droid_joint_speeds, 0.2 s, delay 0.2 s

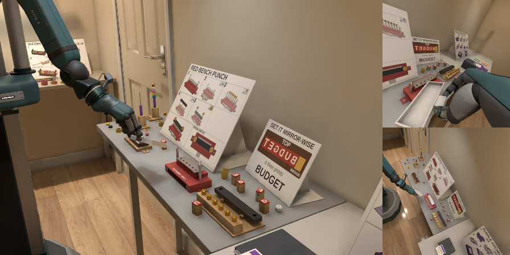R joints -41 38 117 -21 31, 475 401 133, -3 38 -93, 95 29 8, 12, tips 15 28 124, 16 65 125, 6 45 62. Torso joints 666. Base. Camera 1389 96 474, -83 45 -32, 48 88 -3

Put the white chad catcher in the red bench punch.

[0.14, 0.46, -0.35, -0.19, 0.57, 1.00, 0.000, 0.000, 0.000, 0.000, 0.000, 0.000, 0.000, 0.000, 0.000, 0.000, 0.000, 0.000, 0.00]
